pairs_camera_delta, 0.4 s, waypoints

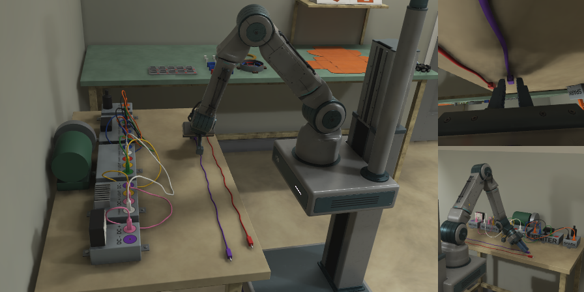R -88 -40 1661, -17 20 96, -98 3 -18, 19. Base. Camera 1580, 5 -88 -48

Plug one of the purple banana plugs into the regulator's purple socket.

position x=-1 y=+4 z=+6 rotation rx=+0.0 ry=-0.1 rz=+0.0 | base forward=+0 left=+0 turn_left=+0.0
